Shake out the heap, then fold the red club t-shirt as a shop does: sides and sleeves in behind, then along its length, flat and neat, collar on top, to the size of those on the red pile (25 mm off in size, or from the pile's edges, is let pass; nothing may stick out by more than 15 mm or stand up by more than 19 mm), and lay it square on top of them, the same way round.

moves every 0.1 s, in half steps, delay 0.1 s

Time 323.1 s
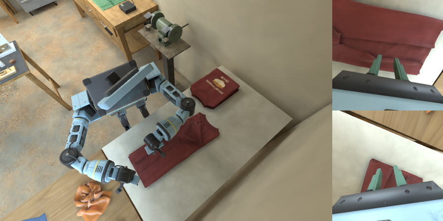C561 R432787275505600499403505525033e354726298 L457782320502600501415502447034e512731373

R511508494499474498500 L424514495
R514508495499474498500 L424514492502498499500
R516508495499472496500 L424518492502498499500
R515512496500470497500 L424522492502498496500
R514514495500468497500 L427522490502498496500
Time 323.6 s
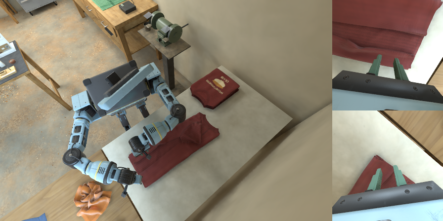C561 R435789274507600500400507501033e357729298 L438786319504600503416505446034e496732362

R515516496500466497500 L433524488
R515518496500464497500 L442526489502498499500
R515518496500464497500 L449528489502500496500
R513522498500464497500 L456530488502500496500e444510482
R513528500500464497500e514512502 L459532489502500496500e452510489
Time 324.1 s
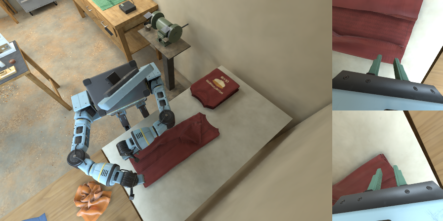C561 R439794273509600504405510469033e361734298 L422793316508600505417509445034e480736357

R513528500500464497500 L464532489e454514489
R512524499500472497500 L473528490502500499500
R507520500500480497500 L484522492502500499500
L492510496
R500502500500496500500
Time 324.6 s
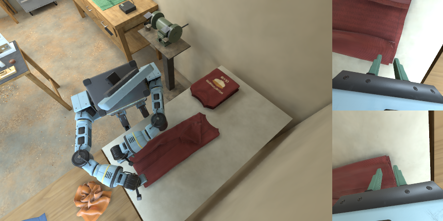C561 R442800273511599507417513445033e364737298 L414801313510599507417512445034e471739355

hold
hold
hold
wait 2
R500500503 L498500501
hold
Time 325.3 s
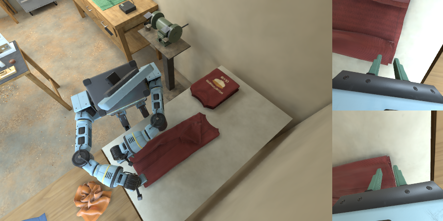C561 R442800274510599507418512445033e364737298 L414801314510599507417512445034e471739355

R500500500
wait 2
R500504500 L500504500
R502510499500500500503 L499510498
R502518499 L500516497
R503522500 L500520497500500497503
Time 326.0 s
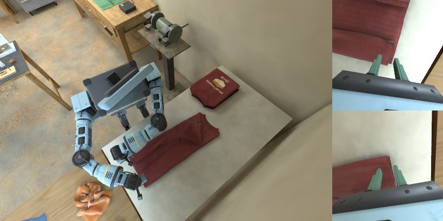C561 R442802273510599507418512445036e364738298 L414803313510599507417512445034e471740355

R503522500 L500522497
R503520500 L498522497500500500500
R502518499 L498518497
R502514499 L500514497
hold
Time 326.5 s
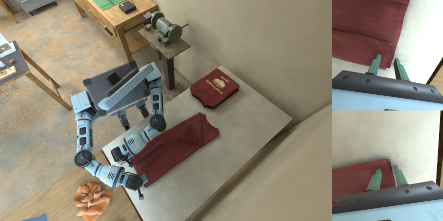C561 R443807273510599507418512445036e365741299 L414807313510599507418513445037e469743355

hold
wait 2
R500500500
R500502500 L500502500
R500504500 L500504500
R500504500
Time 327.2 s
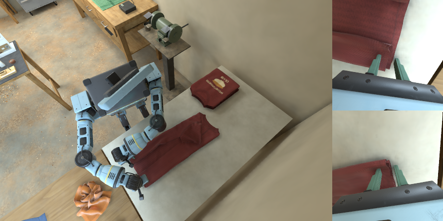C561 R443808273510599507418512445036e366741299 L414808313510599507417513445037e469743355

R501504502 L500504500
hold
R500504500 L501504502
hold
R500504500500500500495 L500502500500500500495
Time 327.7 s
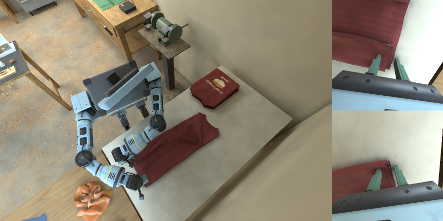C561 R443808273510599507417512445035e366741299 L414809313510599506417512445037e470744355

hold
L500502500
L500504500
R500502500501500502494 L500504500502500499494
hold
L501502502
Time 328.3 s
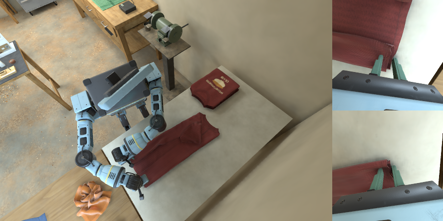C561 R443808273510599507417512445025e366741299 L414809313511599507418513445027e469744355

R500504500
R500504500500500500496 L500502500500500500495
hold
hold
L500504500
R499504498498500501495 L500504500500500500495
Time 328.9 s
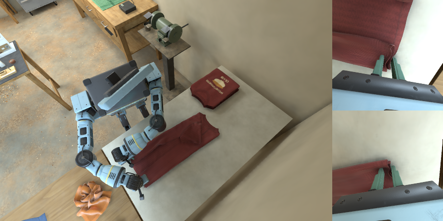C561 R443808274510599507417513445021e366741299 L414809313511599507418513445022e469744355

L500502500
hold
hold
R499504498500500500495 L499502498498500501496
hold
L499504498
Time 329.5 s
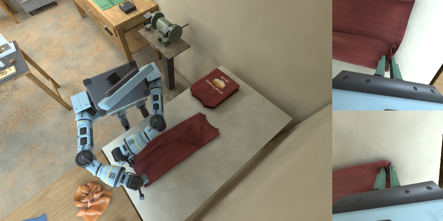C561 R443808273510599507417512445013e366741299 L414809313511599506418513445014e469744355

hold
R499504498500500500496 L499502498501500502495
hold
L500504500
hold
R497504500501502502497 L500504500500500500497
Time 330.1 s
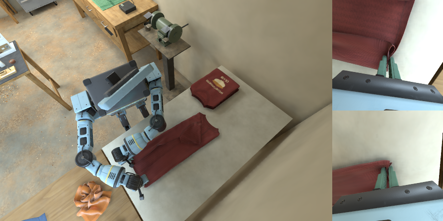C561 R443808273511599507418513445008e366741299 L414809313510599507418512445008e469744355

hold
R499504498498500501500 L499504498
hold
L500502500
R499504498501500502490 L500502500500500500490
